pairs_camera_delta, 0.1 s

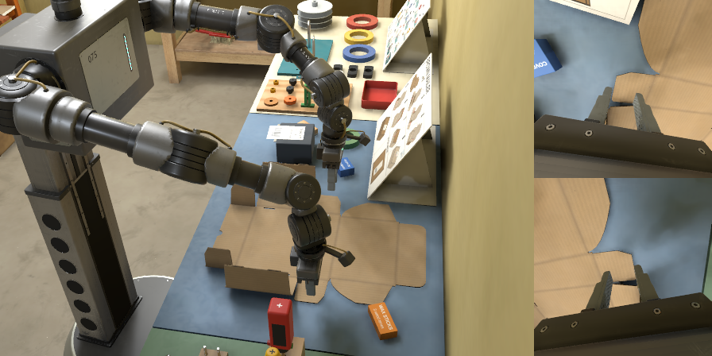R 106 244 1392, 9 70 71, -20 71 -68, 36. L 185 12 1689, 3 87 50, -21 49 -84, 36. Base. Camera 1103, -6 -79 -61

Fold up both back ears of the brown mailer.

R: position x=+1 y=+8 z=+6 rotation rx=-0.1 ry=+0.0 rz=+0.0 | L: position x=+1 y=+7 z=+6 | base forward=+0 left=+0 turn_left=+0.0
